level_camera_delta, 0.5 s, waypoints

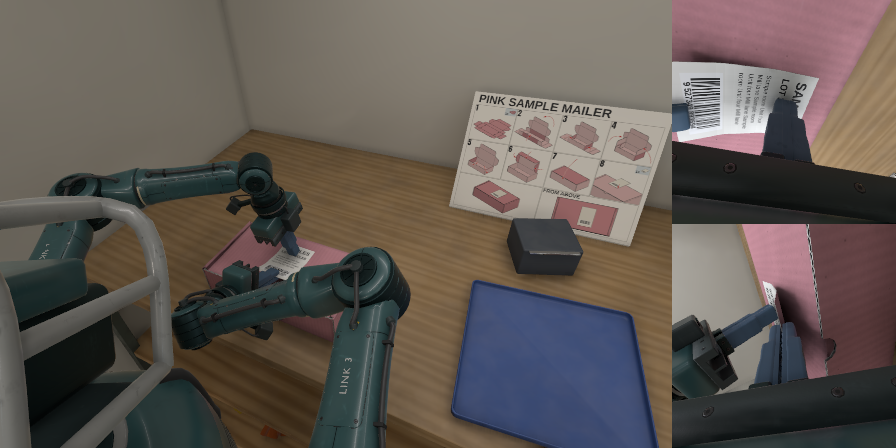R -168 595 557, 43 37 82, -17 93 -33, 0. L -132 602 638, 19 98 5, 44 -14 89, 0. Base. Camera 695, -4 64 76, 100 6 0

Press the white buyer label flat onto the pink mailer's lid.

R500500500500500500515 L499507501499500501500 B500500500
